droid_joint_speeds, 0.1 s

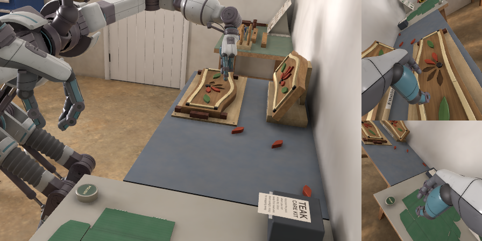R joints 146 112 -71 111 110 -92 -16, 401 -640 273, -1 0 -100, 94 35 0, 23, tips 21 36 154, 34 79 155, 9 80 155. L joints 149 61 -116 92 133 -64 -62, 748 325 83, -1 0 -100, -17 99 1, 42, tips 22 -18 153, 22 -104 155, 9 -55 93. Torso joints 275. Camera 721 -1272 609, -9 89 -44, 99 13 6

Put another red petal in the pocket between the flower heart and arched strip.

[0.00, 0.00, -0.01, 0.00, 0.00, 0.01, 0.00, 0.81, 0.000, 0.000, 0.000, 0.000, 0.000, 0.000, 0.000, 0.000, 0.000, -0.08, -0.24, 0.13, 0.27, -0.43, 0.53, 0.98, 0.75, 0.000, -0.022, 0.000, 0.000, 0.033, 0.000, 0.000, 0.000, 0.000, 0.002]
